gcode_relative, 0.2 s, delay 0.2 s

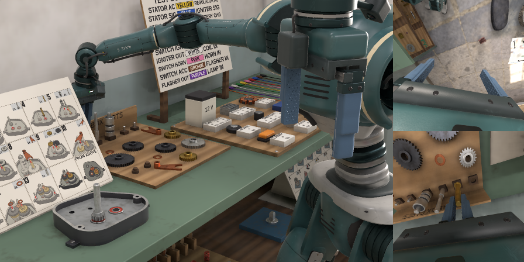R 486 -639 97, 9 -15 -99, 85 52 0, 14. L 363 447 417, 0 0 -100, 0 100 0, 110. Base. Camera 696 994 635, -31 -89 -33, -95 33 0

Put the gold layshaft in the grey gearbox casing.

T1 G91 G1 X-3.1 Y4.8 Z15.1 A0.0 B0.0 C0.0 S0.0
